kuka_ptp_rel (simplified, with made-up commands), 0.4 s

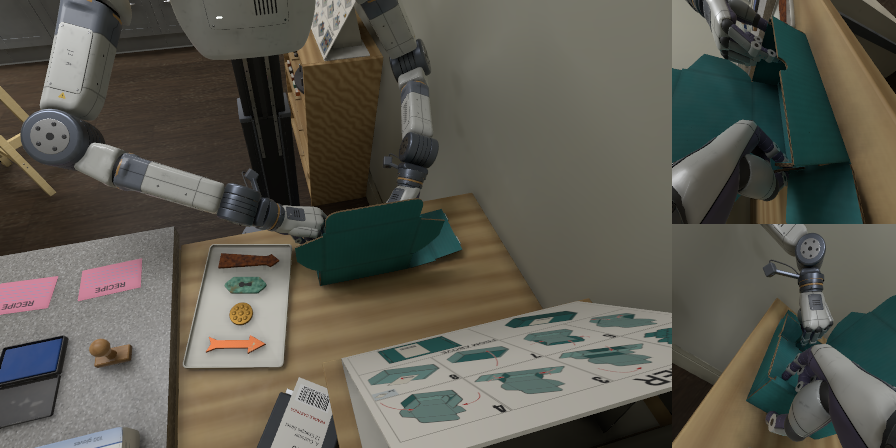R joints 51 27 -90 90 85 -28 -40, 431 63 43, 3 22 -97, 4 97 22, 31, tips 15 16 124, 15 77 125, 6 45 68, -10 40 66, -21 39 60. L joints -9 34 -12 105 46 -39 -68, 484 262 31, 54 20 -82, -39 92 -3, 0, tips 6 -42 122, 16 -52 126, 6 -45 63, -10 -42 56, -22 -42 51. Torso joints 886. Base. Camera 899 -7 747, -57 15 -81, 23 97 2

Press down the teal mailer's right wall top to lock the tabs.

R: PTP_REL {A1 1.19, A2 0.50, A3 -0.34, A4 1.89, A5 -2.17, A6 -0.54, A7 3.27}
R: GRIP(32.2)
R: SET_thumb({thumb_x -0.1, thumb_y -2.0, thumb_z 0.0})
R: SET_index({index_x 0.4, index_y 2.9, index_z 0.1})
R: SET_middle({middle_x 0.3, middle_y -0.3, middle_z 3.9})
L: PTP_REL {A1 -0.05, A2 0.02, A3 0.04, A4 0.12, A5 -0.05, A6 -0.05, A7 0.08}
